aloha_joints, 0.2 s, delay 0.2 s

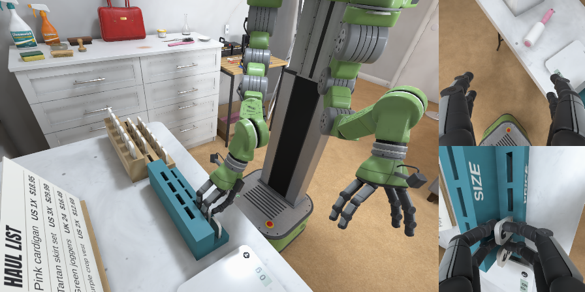R joints -42 36 25 37 11 -99 -103, 613 171 63, 43 -6 -90, -90 8 -43, 9, tips 18 -32 147, 18 -7 134, -18 -7 134, -18 -31 147. L joints 41 -25 74 84 133 131 -129, 421 490 187, 36 31 -88, 74 -67 8, 126, tips 18 74 147, 18 -74 147, -18 -74 147, -18 74 147. Torso joints 619. Base. Camera 895 496 611, -54 -59 -60, -77 64 6
[0.713, -0.444, 1.294, 1.464, 2.317, 2.287, -2.255, 1.00, 0.018, 0.074, 0.147, 0.018, -0.074, 0.147, -0.018, -0.074, 0.147, -0.018, 0.074, 0.147, -0.732, 0.628, 0.445, 0.652, 0.189, -1.719, -1.795, 0.07, 0.018, -0.032, 0.147, 0.018, -0.007, 0.134, -0.018, -0.007, 0.134, -0.018, -0.031, 0.147, 0.619, 0.000, 0.000, 0.000]

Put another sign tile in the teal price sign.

[0.712, -0.445, 1.295, 1.465, 2.316, 2.287, -2.255, 1.00, 0.018, 0.074, 0.147, 0.018, -0.074, 0.147, -0.018, -0.074, 0.147, -0.018, 0.074, 0.147, -0.707, 0.538, 0.605, 0.733, 0.286, -1.905, -1.781, 0.07, 0.018, -0.032, 0.146, 0.018, -0.007, 0.134, -0.018, -0.006, 0.134, -0.018, -0.031, 0.147, 0.619, 0.000, 0.000, 0.000]
